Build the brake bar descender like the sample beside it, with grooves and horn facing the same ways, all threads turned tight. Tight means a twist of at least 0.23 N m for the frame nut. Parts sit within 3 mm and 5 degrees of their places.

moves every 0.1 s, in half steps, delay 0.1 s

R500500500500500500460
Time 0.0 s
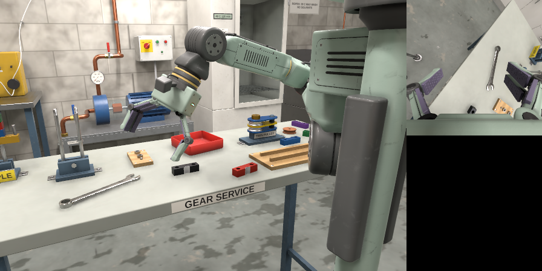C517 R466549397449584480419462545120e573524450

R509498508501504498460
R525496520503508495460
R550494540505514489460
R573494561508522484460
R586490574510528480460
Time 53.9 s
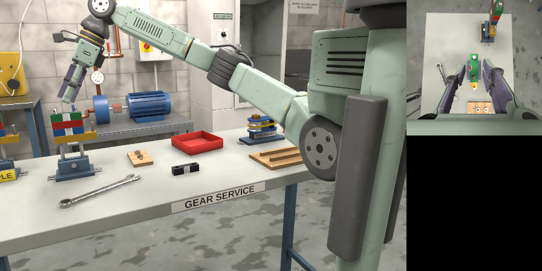C517 R405526442455587481460500592037e512513439

hold
hold
B504503500
B514510500
R497502501 B526518500
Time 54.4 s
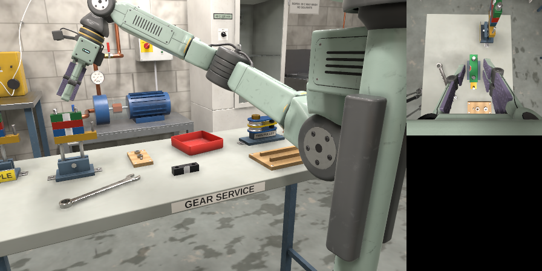C517 R404526443455587481460499592037e511513440

R495506501498500499500 B534523500
B534523500
B526518500
hold
hold
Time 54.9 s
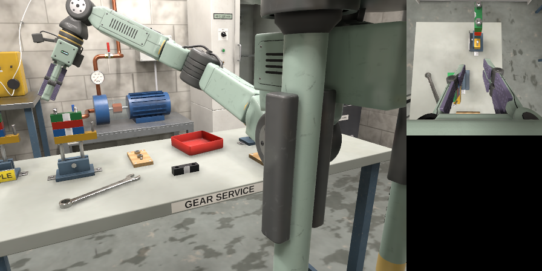C517 R387527451456587480460500592037e495513448

hold
hold
hold
hold
hold
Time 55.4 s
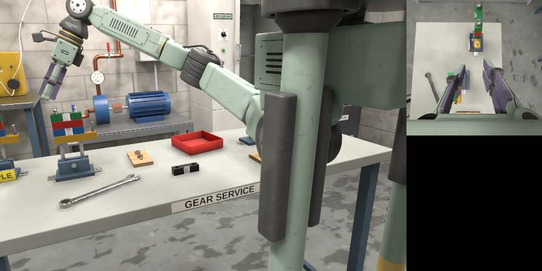C517 R388526451455587480460500592037e494513448

hold
hold
R514510508512492500495
R530524520524482498500
R549540535540470496500
R564552544554458493500
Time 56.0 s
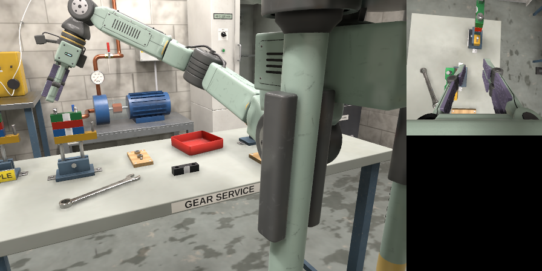C517 R392530453457590487452489587032e500514451

R577560550556448489500e573506530
R586566555553440483500e579508527
R589568557543436479500e571518525
R586568555532434475500e563524520
R587568553520434470500e547524515
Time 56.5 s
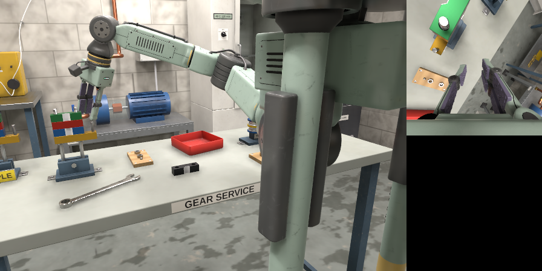C517 R411545466467594510418466545032e516517457

R582562550509436466500e530520509
R578560545500438462500e513518506
R568552539491446464500e496514502
R550540530491458473500e490510501
R536528522493470481500
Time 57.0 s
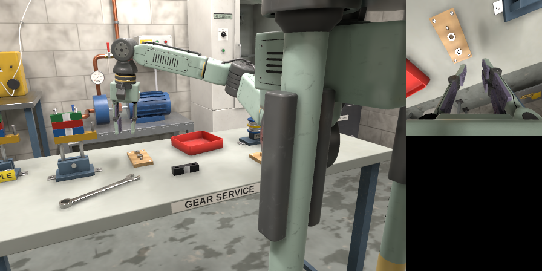C517 R434562480494600503401494485032e524524460

R518512509496486491500
R505502503498496496500
hold
R498500499501500498500
hold
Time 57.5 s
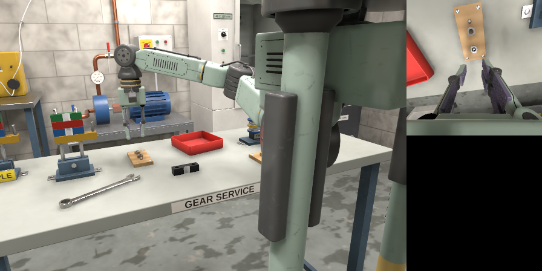C517 R438565482500600499403500475032e523524460

R500500500
hold
hold
hold
R502506489500512500497
R506516478500526500500
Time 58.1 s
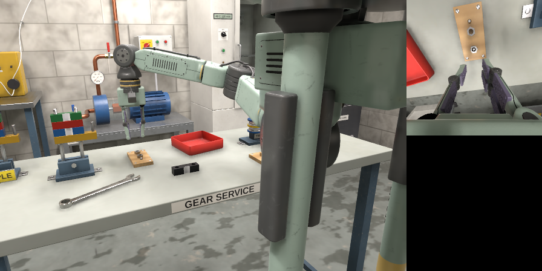C517 R438565481500600500402500478031e523524460

R510524469500538500500
R511528462500542500500e526510504
R507530469500534500500e517510503
R504532482500522500500e512514503
R502530492e508516502
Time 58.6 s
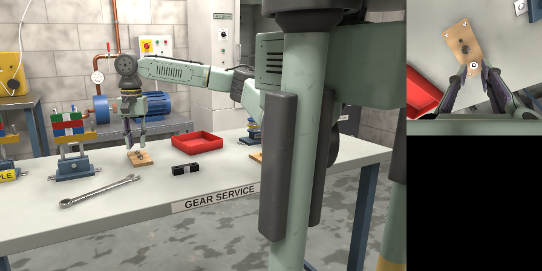C517 R440573473500600501400500509029e528528461

R501526498499502502471e503510502
R500516500e502504501
R501504498498500499500e500502500
hold
hold
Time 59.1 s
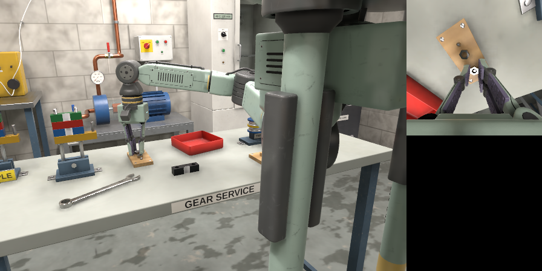C517 R440577473500600500401500510017e529529461

hold
hold
hold
hold
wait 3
R499482502
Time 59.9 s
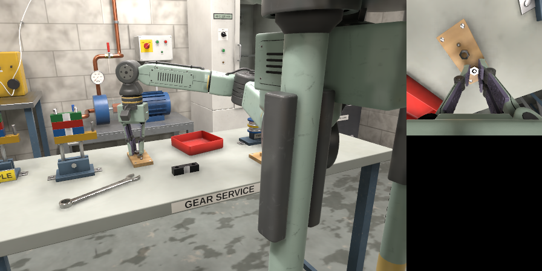C517 R440577473500600500401500510016e528529461

R498460499502496501500
R494442494503476502500
R487434490505452503500
R479436485505426503500e485472493
R473436479509404505500e487456490
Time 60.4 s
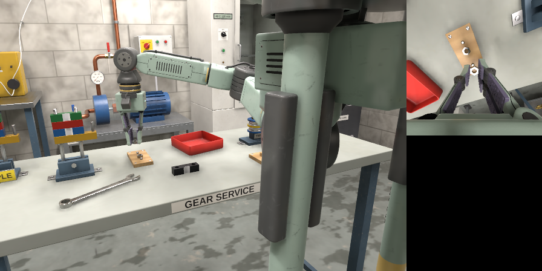C517 R438564471498600502401498485016e526523460

R472440476511398505500e491448488
R472438476512396503500e484458488
R471440475513394501500e480474490
R472444476514396499500e479484492
R471446478515394498500e473484491
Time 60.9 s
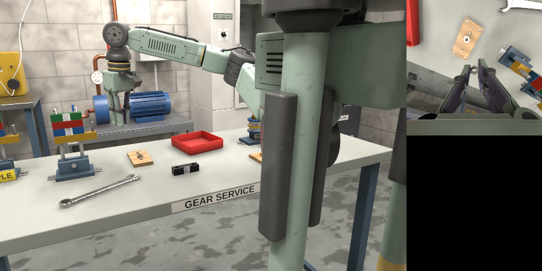C517 R431549465491599507447501415016e523514458

R472450476516396496500e471484489
R472456476516396493500e470484488
R472460476514396492500e468486487
R474464477512396491500e468488487
R472466476513394489500e463488484
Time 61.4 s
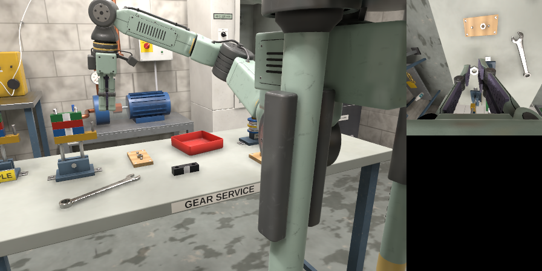C517 R423535458487599510549515414016e513509454

R471470475512394488500e457488483
R472476476510396487500e459492482
R472478476507394488500e458492481
R473480474507394488500e459492479
R473480474507394488500e458490477
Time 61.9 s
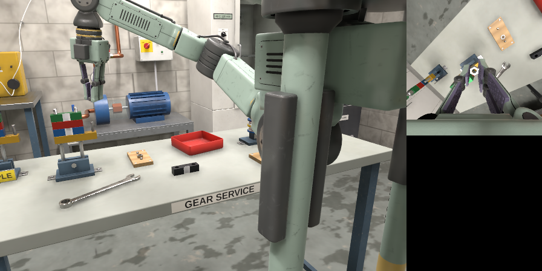C517 R416527452490599507599511495016e502507449

R472482476506396490500e456492476
R476490478504406490500e460498478
R479498480501414491500e463498480
R483508482497424489500e466500479
R483514485497432489500e468498480
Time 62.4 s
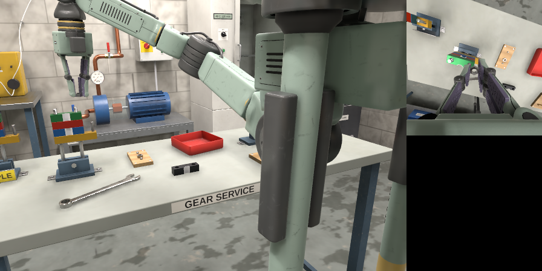C517 R409525446495600502567501574016e491506443

R487522490498454492500e483506490
R494524494498474496500e495510501
R499518497
hold
R500500500
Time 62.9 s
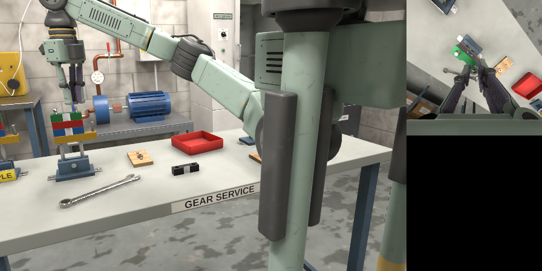C517 R407530444500600500542500591016e489507442

hold
hold
R500506500
R501510498500498500500
R500512500
R500510500500500500500
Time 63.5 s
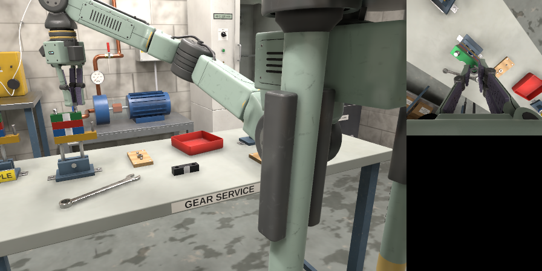C517 R407531444500600500542500591016e489508443

hold
hold
hold
R500502500
R500506500e507492500
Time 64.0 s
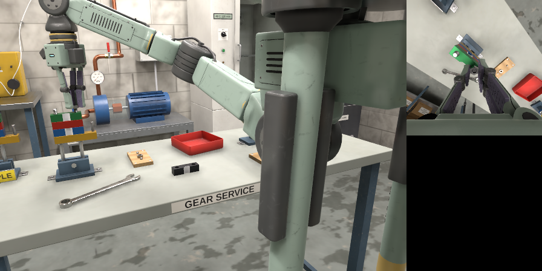C517 R407532444500600500542500591016e489509443

R500508500e510486499
R500506500e507488500
R499504502
R499506502500508500500
R499506502500548500500
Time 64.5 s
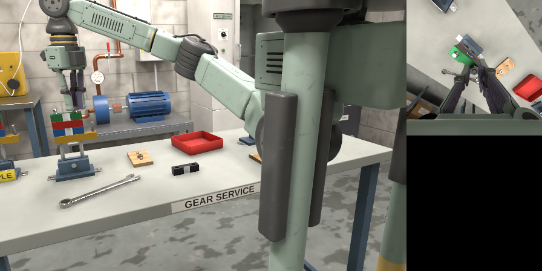C517 R407533444500600500544500590016e491507443

R501506503500592500500e506494501
R501506503500614500500
R503506502500618500500e509490501
R503506502500618500500
R502506501500620500500e510488499
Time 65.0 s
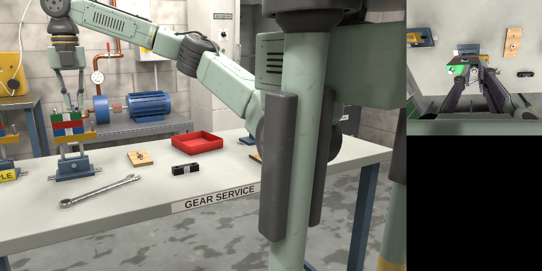C517 R408533444500600500599500515016e492504443

R503506499500620500500
R503506499500616500500e509488501
R502506497500618500500
R502504497500618500500
R502504497498620499500
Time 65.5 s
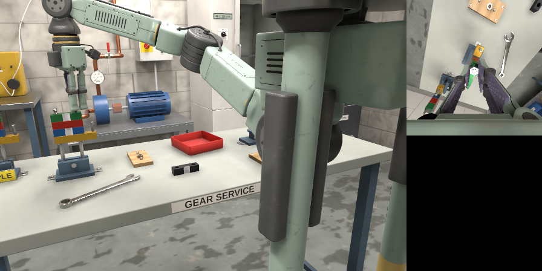C517 R409533444500600500558500418016e494501443

R500504496498618499500e505488496
R500502496500620500500
R499502495500616500500e505482491
R498502496498618499500
R496500495500620500500e502482489
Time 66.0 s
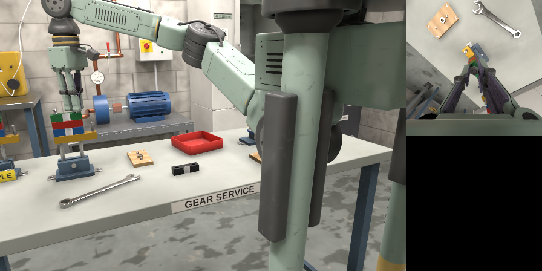C517 R409533443500600500454500411016e495497441

R495500497500616500500
R495500497500618500500e496504500
R495500497500616500500
R494500499499616502500
R496500500499618502500e496500500
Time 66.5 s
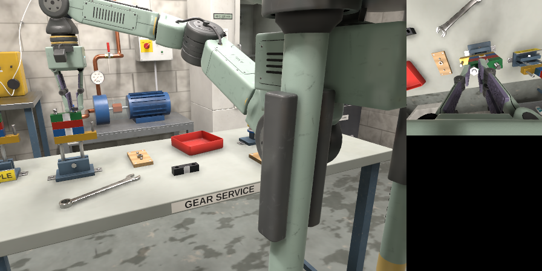C517 R408533443500600500400500499016e495496440

R495500501500618500500
R495500501500618500500
R495500501502610501500
R497500501502568501500
R497500501500524500511
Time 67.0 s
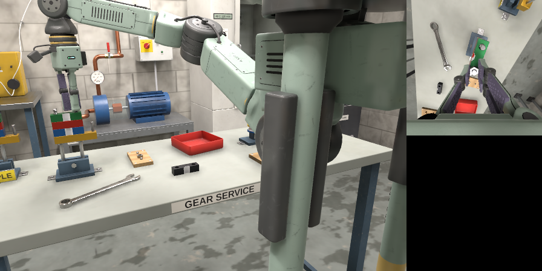C517 R407533443500600500441500581016e494495439

hold
hold
hold
R500498500502492501500
R501500498500452500500e503502502
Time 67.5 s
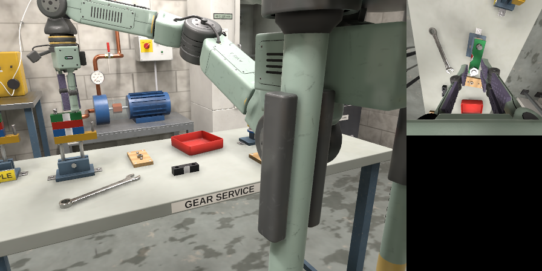C517 R407533443500600500441500581027e494495439

R502500497500408500500
R504500498500388500500
R505500499500384500500e501516510
R504500500500384500500
R504500500500380500500e499514509
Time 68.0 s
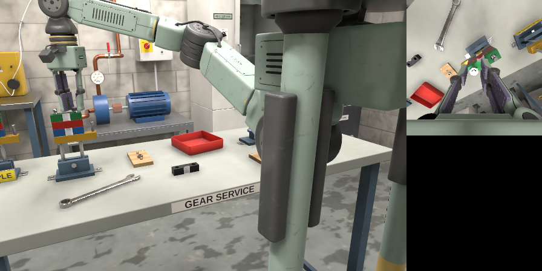C517 R408533442500600500400500496027e494499441

R503502502498382499500
R502502504500384500500e499514506
R502500504500382500500
R503498502500382500500e497512505
R501500503500382500500
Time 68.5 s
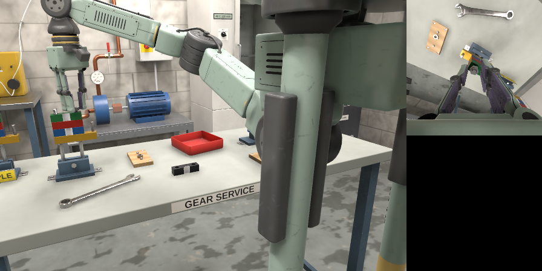C517 R409533443500600500458500409027e494503443

R500500504500384500500e496510502
R501502503500382500500
R500500504500382500500
R498500503500384500500e493508500
R496500502500382500500
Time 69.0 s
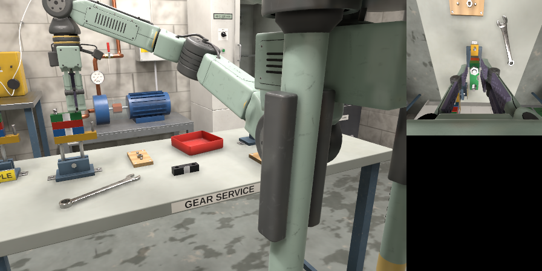C517 R409533444500600499561499421027e492507444

R497500501502382501500
R497502501502384501500e493508500
R496500500500380500500e496494495
R496500500500382500500e501484494
R496498500500382500500
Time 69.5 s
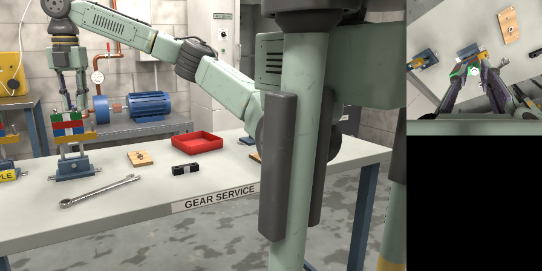C517 R408533444500600500598500518027e491507443

R497500501500384500500e494504499
R497502498500384500500
R498500496500390500500e496508500
R499500497500432500500
R500500500500474500473
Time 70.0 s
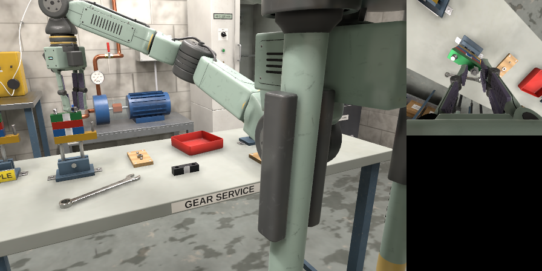C517 R407533444500600500544500590027e489509443

hold
hold
hold
hold
hold
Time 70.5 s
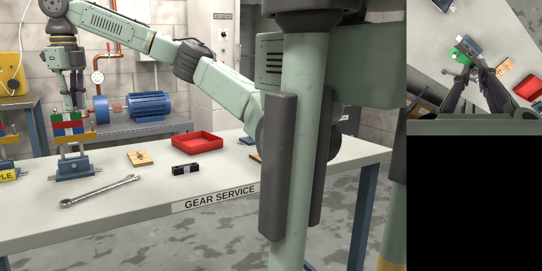C517 R407533444500600500542500591016e489509443

hold
hold
hold
hold
R500500500500548500500
R502500501500596500500e507490500
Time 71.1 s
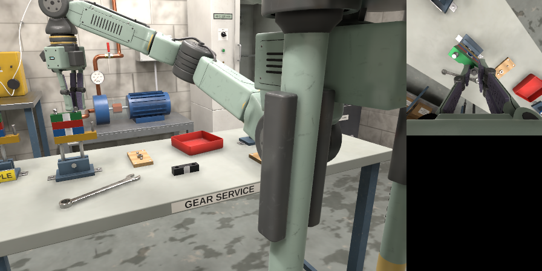C517 R407533444500600500542500591016e489509443

R503500502500616500500
R503500502500616500500e509490501
R503500499500616500500
R503500499500620500500e509488501
R503500499500616500500
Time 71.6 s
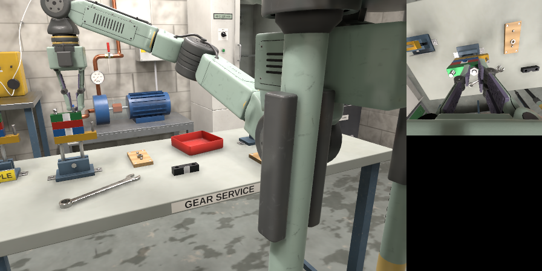C517 R408533445500600500600500503016e492506444

R504500498500618500500e507488500
R502500497500616500500
R500500496500616500500e508484495
R500500496500618500500
R500500496500618500500e508482495
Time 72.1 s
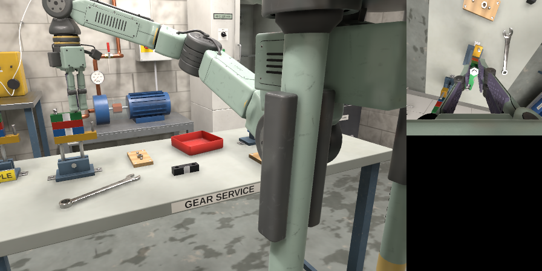C517 R409534444500600500549500413016e494503443

R498500496500616500500
R498500496500618500500e504482493
R496500495500618500500
R496500495500618500500e501482491
R495500497500616500500
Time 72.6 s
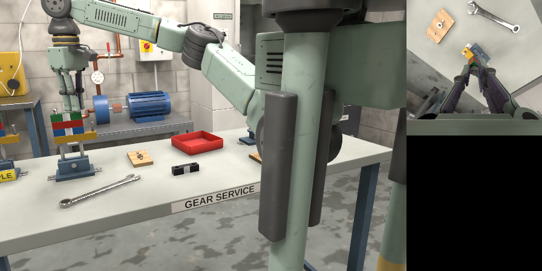C517 R409534443500600500445500417016e495498441

R495500497500618500500
R494500499500618500500
R496500500500614500500
R495500501500618500500e497500498
R495500501500618500500e495508501
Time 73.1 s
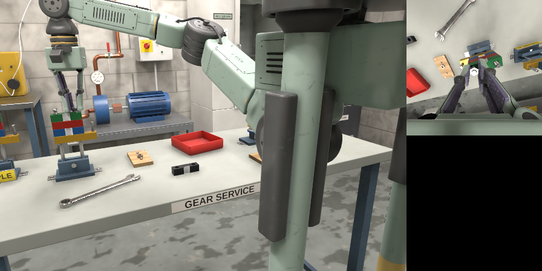C517 R408534442500600500400500499016e495496440

R495500501502616501500
R496500502500610500500
R496500502500570500500
R499500502500524500511
R500500500500504500500
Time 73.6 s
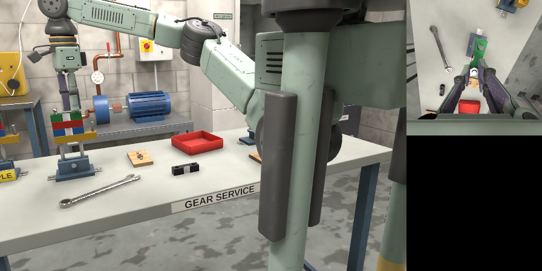C517 R407534443500600500442500582016e494496440

R500500500
hold
R500500500502492501500e502492497
R501500498500452500500e502500501
R504500498500408500500
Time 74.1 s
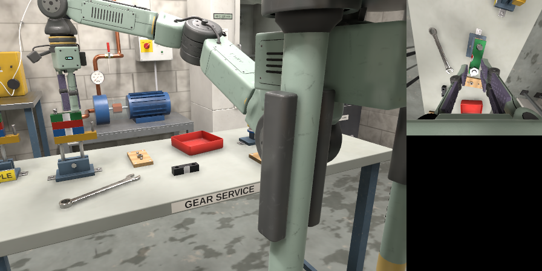C517 R407534443500600500437500578027e494496440

R503500499500386500500e498518511
R503500499500382500500
R503500499500384500500e499516506
R504502500500384500500
R505500503500382500500e500514507
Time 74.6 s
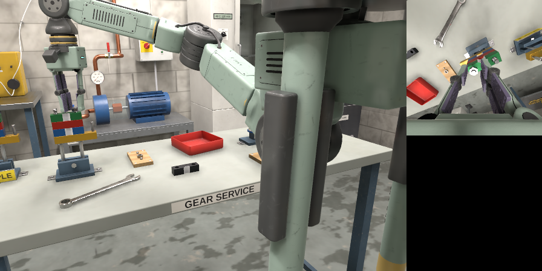C517 R408534442500600500401500485027e494501442

R503500502500382500500
R503500502500382500500e497512505
R502502504500380500500
R501500505500382500500e495512504
R501500503500382500500
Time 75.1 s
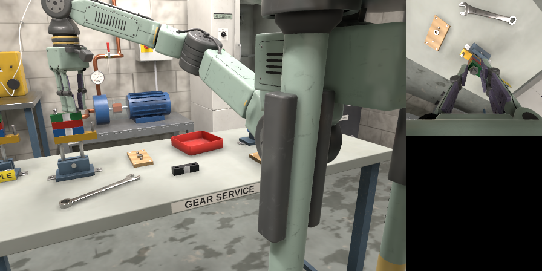C517 R409534443500600500458500409027e494504444

R499500502500382500500e495510501
R498500503502384501500
R498500503502384501500
R498500503500380500500e493510500
R496500502500382500500
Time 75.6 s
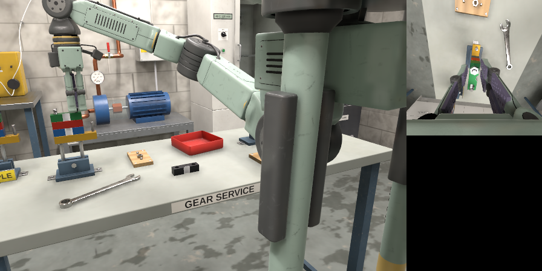C517 R409534444500600500569500427027e492508444

R497500501500382500500e494504499
R496500500500382500500e499490495
R497500501502384501500e502486497
R496500500502382501500
R496500500500380500500e494506499
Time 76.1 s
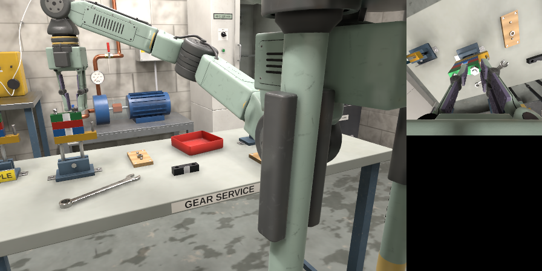C517 R408534444500600500596500527027e491508444

R497500498500382500500
R499500497500392500500
R499500497500430500500e498502499
R498502499500474500473
hold
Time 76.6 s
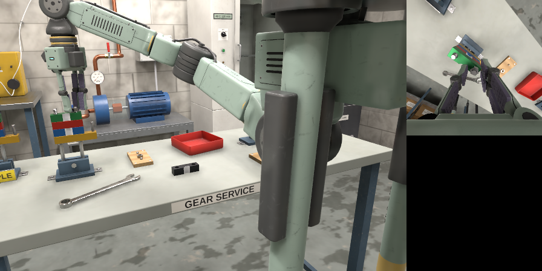C517 R407534444500600500542500591027e490509443

R500500500
hold
hold
hold
hold
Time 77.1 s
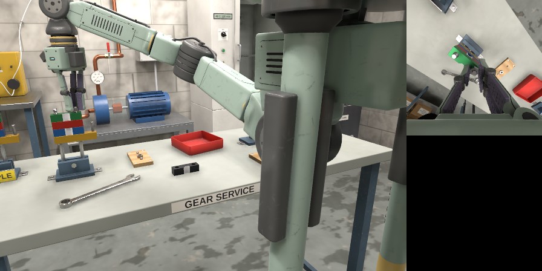C517 R407534444500600500542500591016e490509443

hold
hold
hold
R500500500500548500500
R502500501500598500500
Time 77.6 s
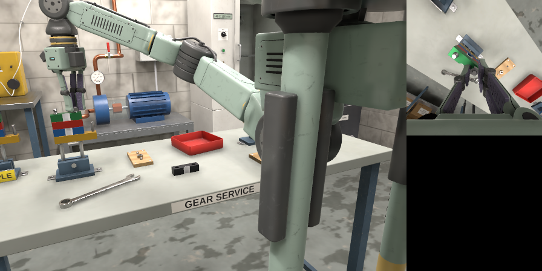C517 R407534444500600500554500584016e490509444

R503500502500616500500e507490500
R503500502500616500500
R503500499500616500500e507488500
R503500499500616500500
R504500498500618500500e509488501
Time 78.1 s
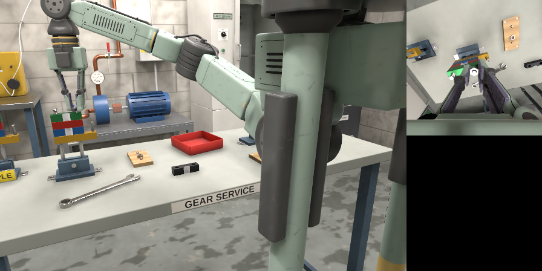C517 R408534445500600500600500492016e492506444

R502500497500618500500
R502500497500616500500e508486498
R500500496500620500500
R500500496500618500500e507486497
R499500495499616502500
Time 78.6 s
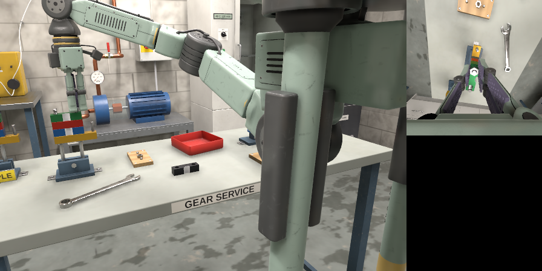C517 R409534444500600500539500408016e494503443

R499500495499618502500e506482494
R498500496500618500500
R496500495500616500500e505482491
R495500497500620500500
R495500497502618501500e502482492
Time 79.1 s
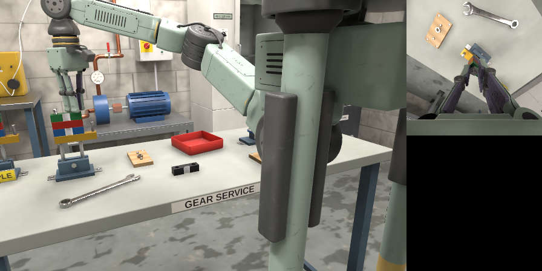C517 R409534443501600500445500416016e495500442

R494500499502616501500
R494500499502618501500
R494500499500620500500
R495500501500620500500
R495500501502618501500e497506501
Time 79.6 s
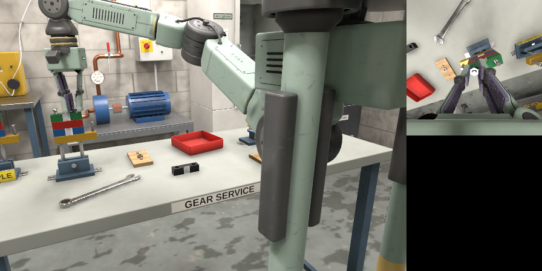C517 R408534442501600500402501520016e495496440

R496500502502618501500
R496500502500608500500
R496500502500570500500
R499498502500526500511
hold
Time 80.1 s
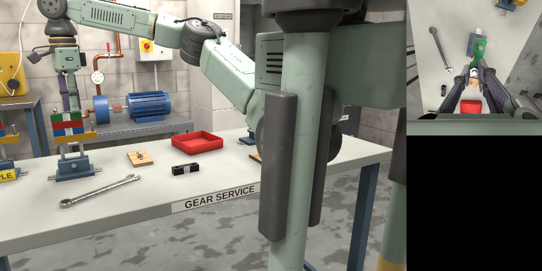C517 R407534443501600500443501582016e494496440

hold
hold
R500502500500492500500
R501502498500452500500
R502500497500408500500e503512507
